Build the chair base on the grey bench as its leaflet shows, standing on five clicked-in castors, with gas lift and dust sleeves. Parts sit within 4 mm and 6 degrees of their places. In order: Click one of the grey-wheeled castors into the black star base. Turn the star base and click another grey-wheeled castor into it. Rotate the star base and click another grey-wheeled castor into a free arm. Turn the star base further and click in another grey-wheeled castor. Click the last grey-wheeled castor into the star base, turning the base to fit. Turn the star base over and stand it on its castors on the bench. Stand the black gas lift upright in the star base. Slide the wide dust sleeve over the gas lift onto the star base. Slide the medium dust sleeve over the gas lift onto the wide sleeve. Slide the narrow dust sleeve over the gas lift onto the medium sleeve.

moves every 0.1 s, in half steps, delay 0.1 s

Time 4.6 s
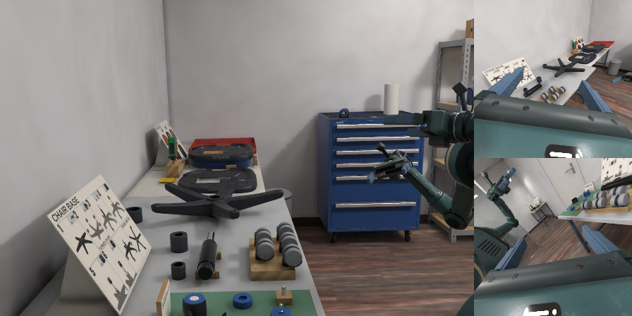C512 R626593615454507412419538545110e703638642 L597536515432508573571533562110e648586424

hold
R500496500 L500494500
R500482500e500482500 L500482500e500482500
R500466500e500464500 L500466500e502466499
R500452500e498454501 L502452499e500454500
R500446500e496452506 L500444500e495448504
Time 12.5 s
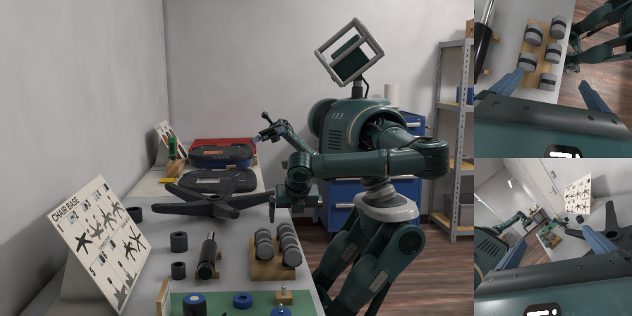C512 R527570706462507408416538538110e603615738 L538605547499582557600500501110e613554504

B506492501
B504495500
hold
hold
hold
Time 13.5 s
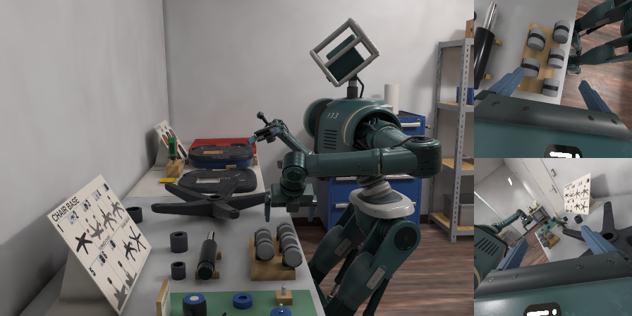C512 R523571705465510407414535536101e598615742 L536606551499582557600500501110e610553507

R457542411527470512500 L503568509502500499500
R455546406530468513500 L501562502
R453546406530468513500 L500544500
R454548408530470513500 L499522498
R452546409530470513500e390476493
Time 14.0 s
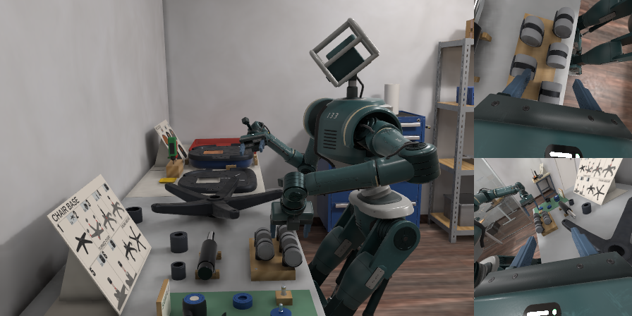C512 R512582682489530405403519517070e579610748 L536619553499582558600500501079e608557507

R452548409532470514500e383480474 L500500500
R452546409530468513500e384482457
R452546409530468513500e389482441 L500500500
R449546407530468513500e392480425
R450546409530470515500e402476417
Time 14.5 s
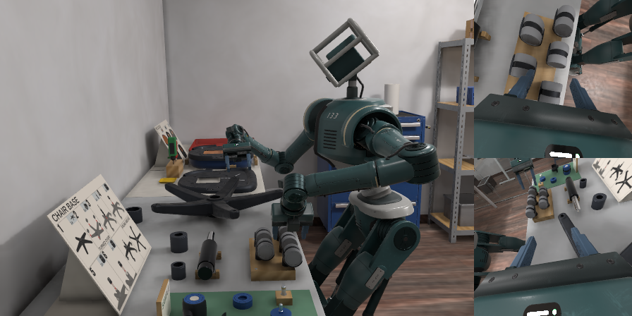C512 R500595658510554417401506492070e551605740 L536620553499582557600500501071e608557507

R451552413530470513500
R457566424527474512500
R467580440520480510500
R479576465513488506500
R490560484
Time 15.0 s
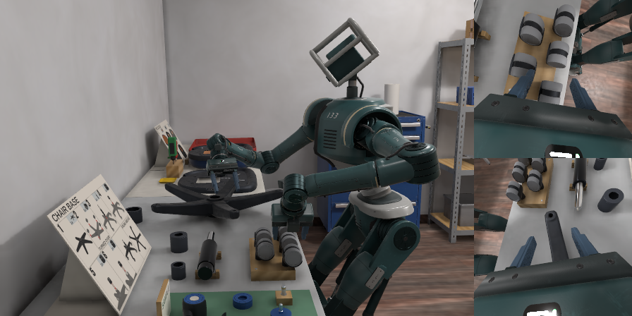C512 R490611639522572434405501469070e532600721 L536620553499582558600500501071e608557507

R496534495
hold
R500502500
hold
hold
hold
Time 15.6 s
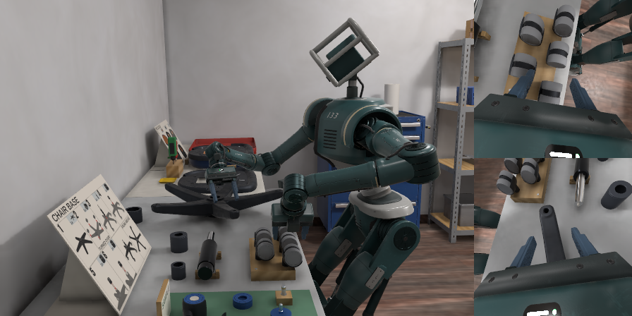C512 R489618638522573435405500469070e532601719 L536620553499582558600500501071e608557507

Re496494506
Re489476523
Re481458538
Re479450539
Re481450536
Re481450530
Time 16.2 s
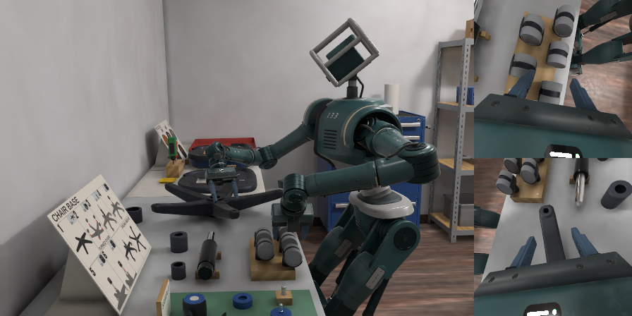C512 R489618638521573435405500469070e529594725 L536620553499582558600500501071e608557507

R500500500500498500500e482448527
Re482446523
Re486448520
Re487448517
Re487450513
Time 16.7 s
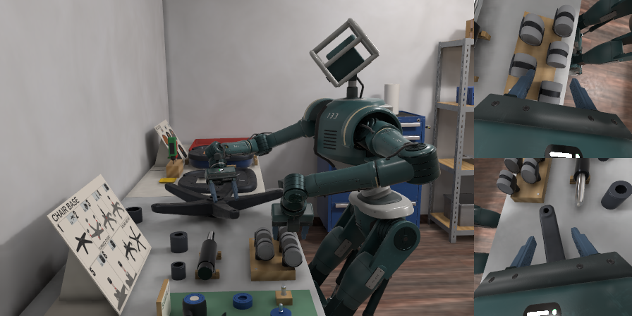C512 R489618638522573436405500468070e525581731 L536620553499582558600500501071e608557507

Re490462508
hold
hold
hold
R511498488498502501500 L505500490
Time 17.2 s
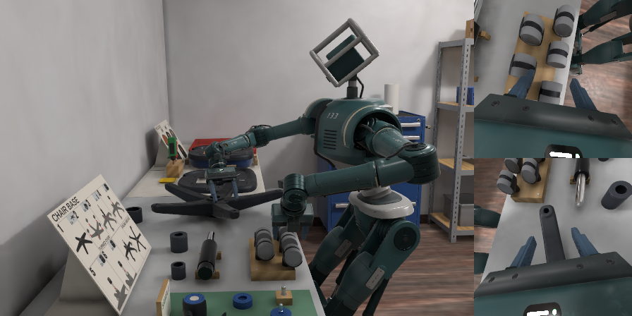C512 R489617638522573436405500468070e522573733 L536620553499582558600500501071e608557507

R519502476 L510506480497502499500
R519524475500502500500 L511530482
R510546480 L503552490
R506554485 L499560498
R504548488 L500554500
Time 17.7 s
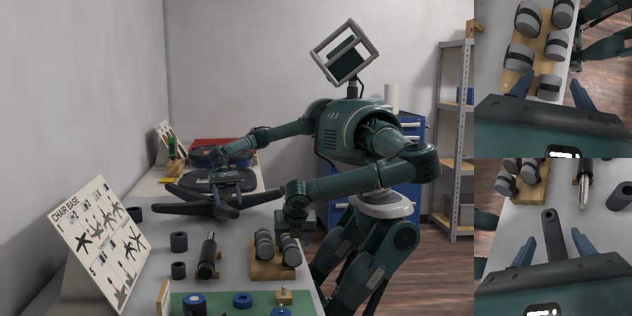C512 R492622634521573435405500470070e523576731 L538625550500582557600500500071e608558507

R502542493 L502544499
R502534495 L500536500
R501520497 L500522500
hold
hold
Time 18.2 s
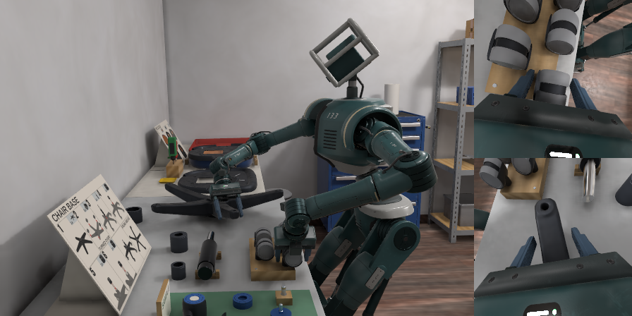C512 R493632632521573435405500469070e523580729 L538636550500582557600500500071e606562507

R500500500500500500460 L500500500500500500460
R500500500500500500460 L500500500500500500460
R500500500500500500460 L500500500500500500460
R500498500500500500460 L500500500500500500460
R500498500500500500460 L503500501502500499490
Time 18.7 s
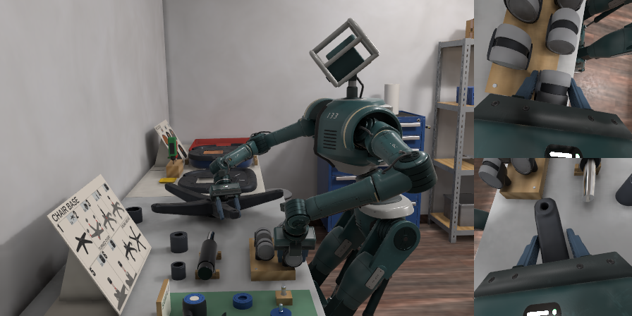C512 R493632632521573435405500470049e523580729 L538636550500582557600500500056e606562507

R500498500500500500490 L503500501502500499490
R499498503500500500490 L503496501500500500490
R491498510500498500490 L504476501
R483498518 L504452501
R485500518 L506430500
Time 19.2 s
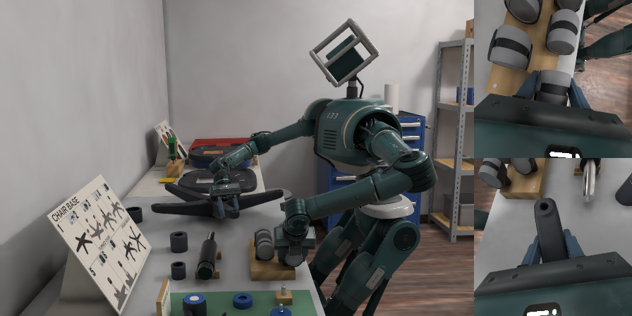C512 R492632632521573435405500470042e523580729 L538634550500582557600500500056e607561507

L504416501
L501400504
L497398516
L483416542502496499500
L466440569501492497500
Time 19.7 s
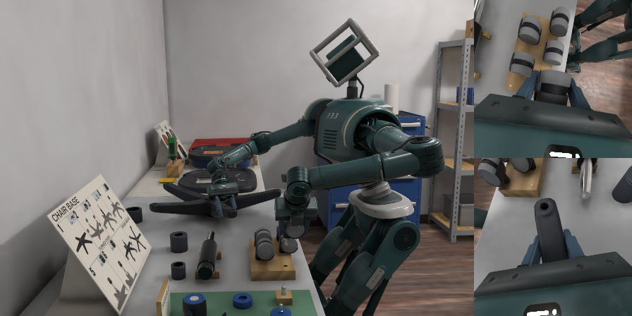C512 R490632634521573435405500469042e523580729 L539612552500582557600500500056e611553507

L454470588501490497500
L450488595501488497500
L449498598502488499500e422558514
L449500598502488499500
L447500598500488500500
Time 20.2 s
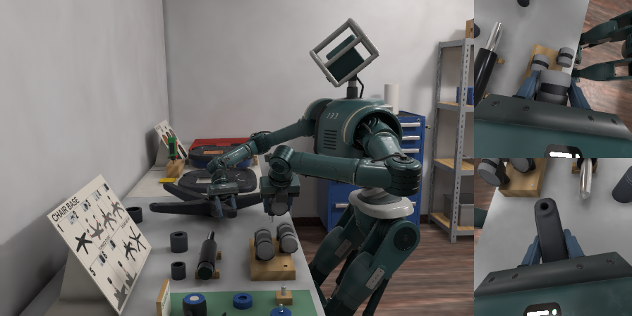C512 R490632634521573435405500469042e523580729 L528605573497582557600498509056e597566508

L447500598501488497500
L449498598501488497500
L449498598501488497500
L449498598500488500500
L448498596500488500500
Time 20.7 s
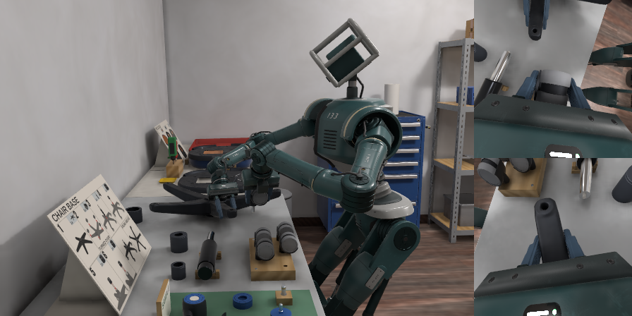C512 R490632634521573435405500469042e523580729 L514605598493582557598495519056e572578519

L450500595501488497500
L450500595501490497500
L452504595502490499500
L455510585500490500500
L469524557500492500500
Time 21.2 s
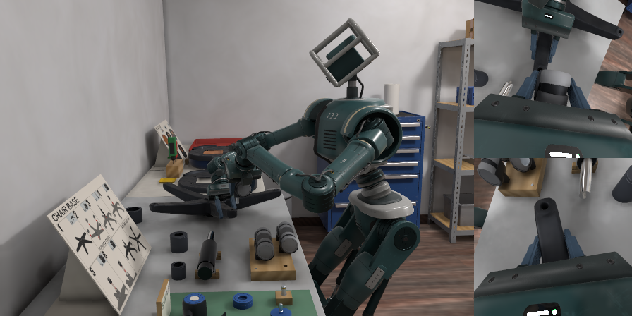C512 R490632634521573435405500469042e523580729 L501605623489582556596494528056e552582536

L486534526
L498528505
hold
hold
L499500498
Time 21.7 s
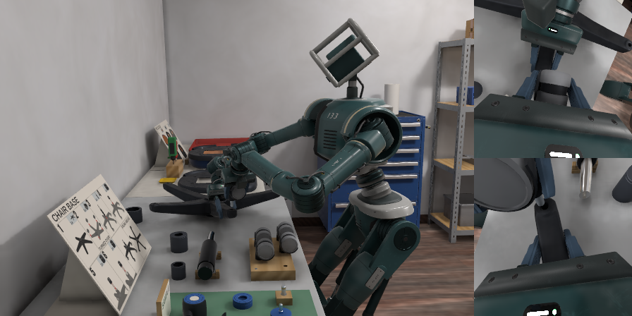C512 R490632634521573435405500469042e523580729 L497610631487582556595494531056e548585543

hold
hold
hold
L499506496
L498512494
L499518496
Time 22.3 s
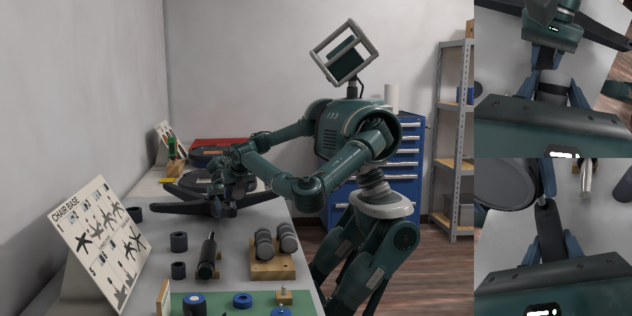C512 R490632634521573435405500469042e523580729 L496611630487582556595494531056e548585543

L499520498
L500520500
L500520500
L500522500
R501498502 L500520500
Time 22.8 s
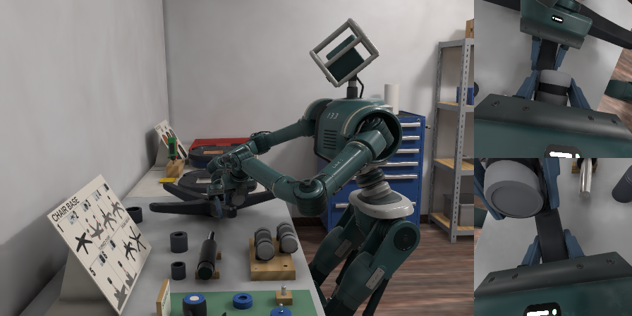C512 R490632634521573435405500469042e523580729 L496616630487582556595494531056e550587543

R499488503 L502518499
R496478501 L502516499
R494468500 L504522499
R493458498 L506528498
R493450498 L508532497
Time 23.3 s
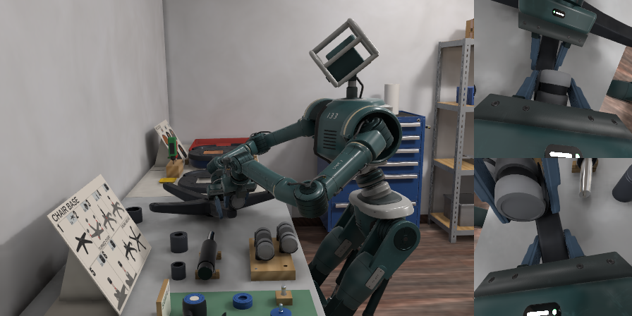C512 R490632634522573435405500469042e523580729 L496618631486582556595494531056e550588543

R492446496 L507534496
hold
hold
R494464496 L504528494
R497478497 L502518495
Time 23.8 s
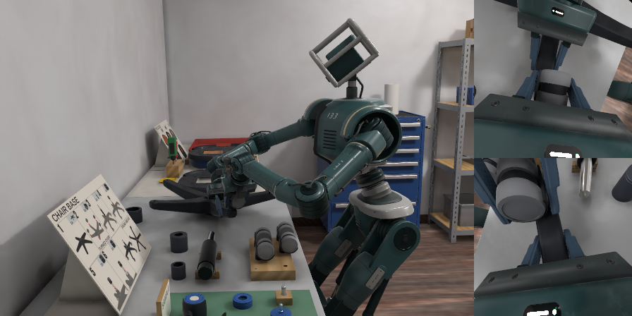C512 R490631635521573436405501469042e523580730 L496618631486581557595495531056e551589542

R497488499 L501508496
R500498500 L501500496
R500508500 L501494496
R501516502 L501490497
R499516503 L499488498
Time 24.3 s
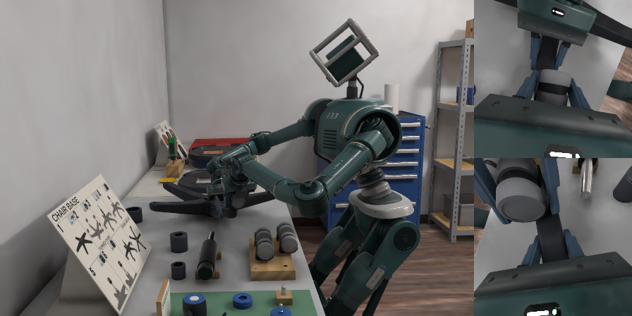C512 R490632634523572435405502469042e523580729 L496618630487582556595494531056e550588543

hold
hold
R499510503 L499494498
R499502503500500506528 L499500498500500500518
hold
L502500499
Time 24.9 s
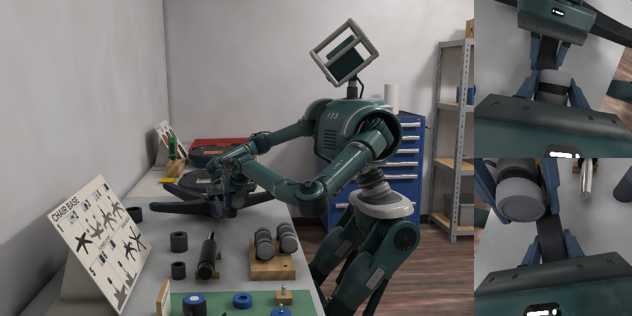C512 R490632634522573435405501469047e523580729 L496619630487582556595494531057e550588543

hold
L500502500
hold
R501496502 L500496500
R497474510 L502474495
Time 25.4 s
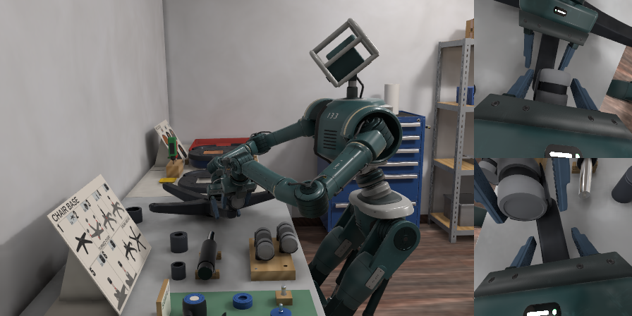C512 R490632634521573435405499469070e523580730 L496619630487582556595494531074e550588543

R492446520500502500500e498470520 L506450485500500500497
R483430536500512500500e503458535 L511434464500502500500
R470428548499524498500 L518438441500506500500
R458448557499542498500 L525468419499510503500
R449470562500554500500 L531504407499514503500
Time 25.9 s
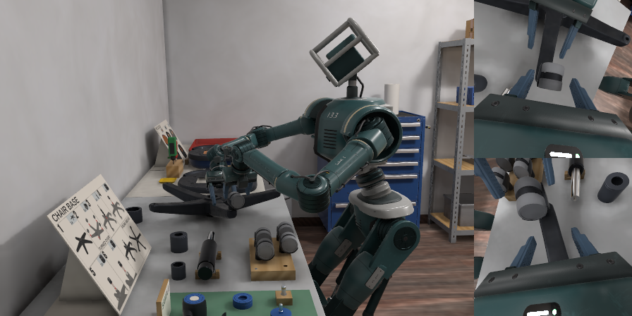C512 R487619641516573433403500477070e525573737 L498607623488582556595494530071e552582537

R446490565500560500500 L533524400499514503500
R446496563498562501500 L531528400499514503500
R446500563498562501500 L531528400499516503500
R446500563498562501500 L533528398499516503500
R444500566499564498500 L533528398499516503500
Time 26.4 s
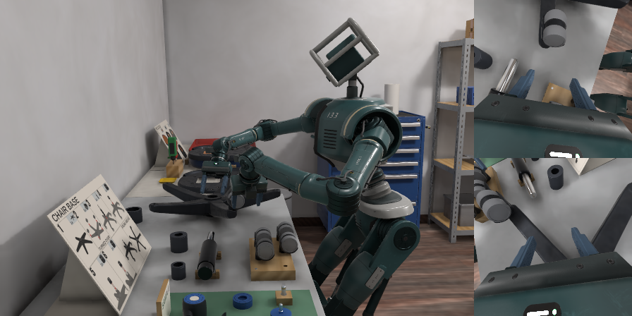C512 R473615657480573435404499529070e533568750 L507611598492582557598497518071e569580522

R447500567499564498500 L533528398499514503500
R447498567500562500500 L532526402500514500500
R449500568500562500500 L531526405500514500500
R447500569497564499500 L525522424499512503500
R450500570497564499500e497502497 L517516445499510503500
